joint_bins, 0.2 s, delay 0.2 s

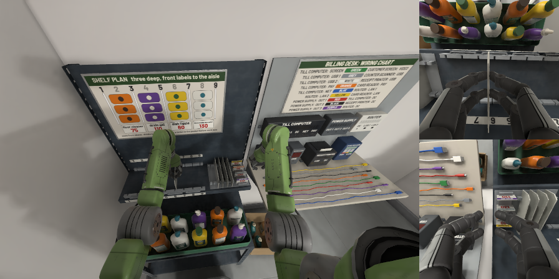R joints 14 -11 85 45 131 132 27, 555 -315 1112, 23 -6 -97, 1 100 -6, 20, tips 18 -18 146, 18 18 147, -18 18 147, -18 -18 147. L joints -7 11 60 39 126 141 43, 586 129 1057, 2 -1 -100, 0 100 -1, 0, tips 18 4 146, 18 -8 145, -18 -7 146, -18 5 145. Torso joints 833. Base. Camera 119 -10 1688, 75 -8 -65, -11 -99 0

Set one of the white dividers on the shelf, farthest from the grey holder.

128 128 128 128 128 128 128 41 128 128 128 128 128 128 128 128 128 128 128 128 150 131 127 125 131 125 109 0 128 128 128 128 128 128 128 128 128 128 128 128 128 128 128 128
